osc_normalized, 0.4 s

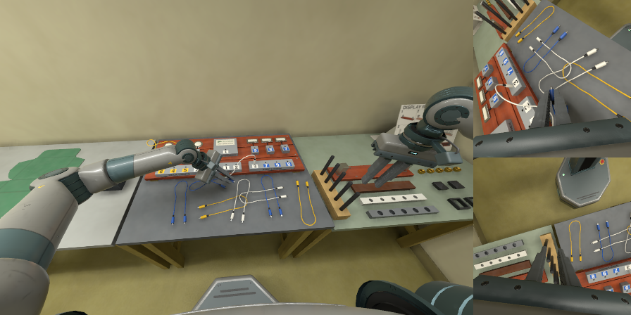R 395 -467 262, 0 0 -100, 42 91 0, 26. L 562 -9 86, 8 -57 -82, -81 44 -38, 11. Base. Camera 134 -8 686, 69 -5 -73, -8 -100 0

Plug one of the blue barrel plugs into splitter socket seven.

[0.000, 0.000, 0.000, 0.000, 0.000, 0.000, 0.59, 0.195, -0.398, 0.114, 0.369, -0.564, -0.289, 1.00, 0.000, 0.000, 0.000]
